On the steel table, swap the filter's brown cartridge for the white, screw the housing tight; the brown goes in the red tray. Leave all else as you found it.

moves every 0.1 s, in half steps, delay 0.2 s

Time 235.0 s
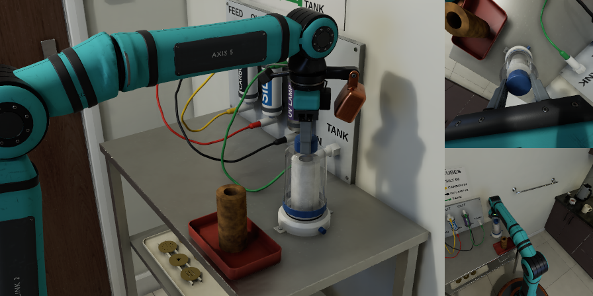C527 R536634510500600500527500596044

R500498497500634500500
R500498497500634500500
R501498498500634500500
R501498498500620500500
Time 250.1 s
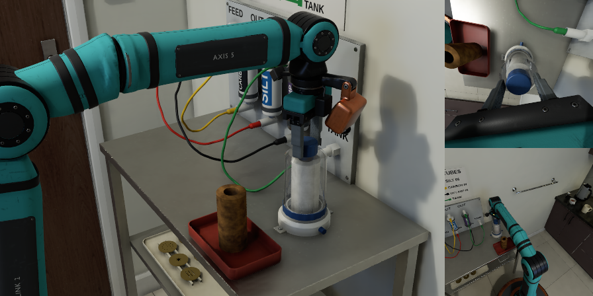C527 R536635510500600499544500590058

R498498498500366500500
R498498498500366500500
R498498499500366500500
R498498499500366500500
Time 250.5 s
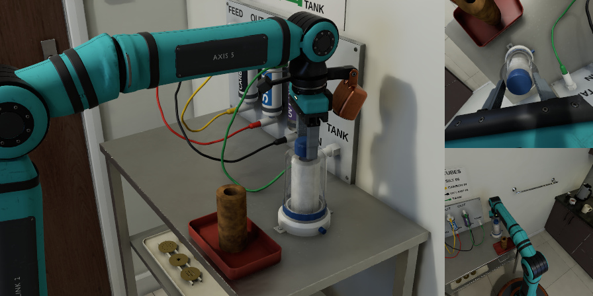C527 R537635510500600499474501597058

R498496499500366500500
R499496498501364502500
R499496498501364502500
R498498499501366502500
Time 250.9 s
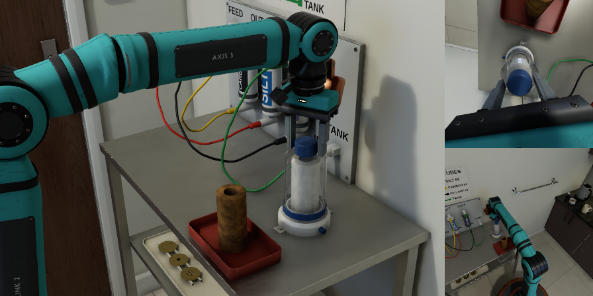C527 R536635510501600499408501538058

R498498498500366500500
R498498500500366500500
R498498499498364499500
R498498499498370499500
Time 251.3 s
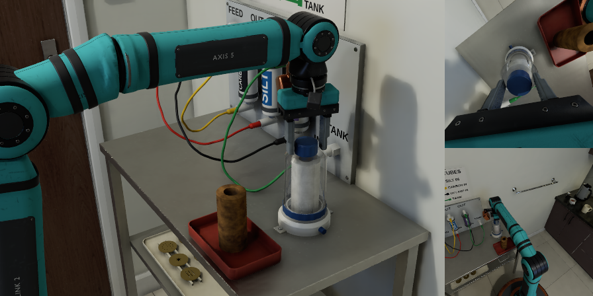C527 R536635510500600500409500459058

R499498499500388500500
R499496498500414500460
R499498498498456501460
R497498499498498501460
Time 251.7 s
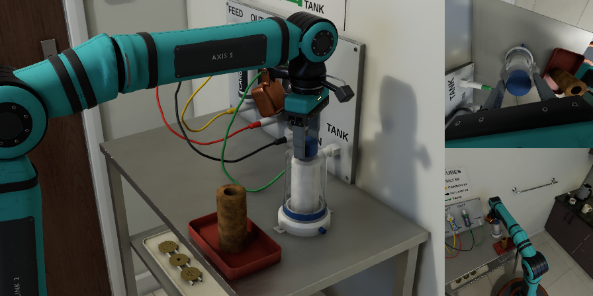C527 R536635510501600500455500411058

R497498497498552501490
R497498497500596500490
R497500497500624500490
R497500499500634500500
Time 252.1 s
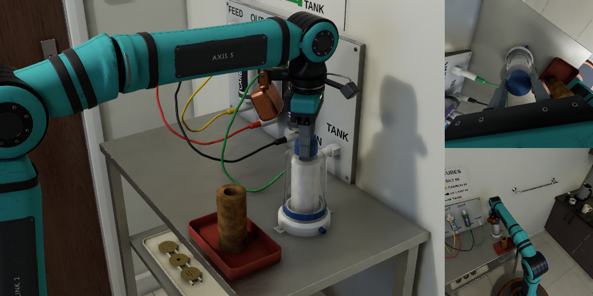C527 R537635510501600500465500406045

R499500498500634500500
R498500499500634500500
R498500499500632500500
R498500499500632500500
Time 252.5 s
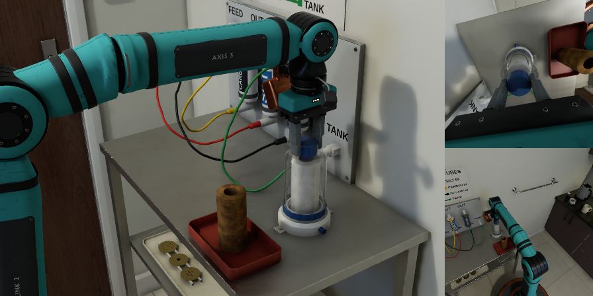C527 R536636510501600500410500456045

R500500500502632500500
R500500500502632500500
R500500500502632499500
R502500499502632499500
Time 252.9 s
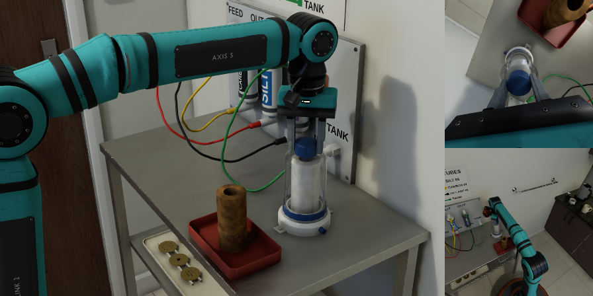C527 R536636510500600499406500534045

R501500499501634499500
R501500498501634498500
R501500498501634498500
R502500498500632498500
